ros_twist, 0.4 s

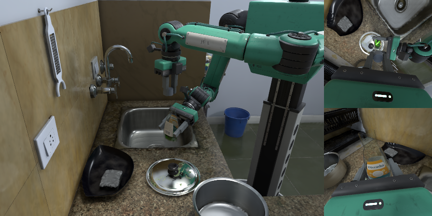R 566 -221 1023, 93 -1 -37, 0 -100 4, 64. L 548 -236 1175, 1 0 -100, -99 14 -1, 27. Camera 1190 297 1518, -67 -60 -44, -67 74 1

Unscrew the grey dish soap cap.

right_twist: {linear: {x: 0.064, y: 0.204, z: 0.007}, angular: {x: -0.51, y: -0.01, z: 0.24}}
right_gripper: {position: 0.054}
left_twist: {linear: {x: -0.001, y: 0.001, z: 0.257}, angular: {x: 0.00, y: 0.00, z: 0.00}}
left_gripper: {position: 0.000}
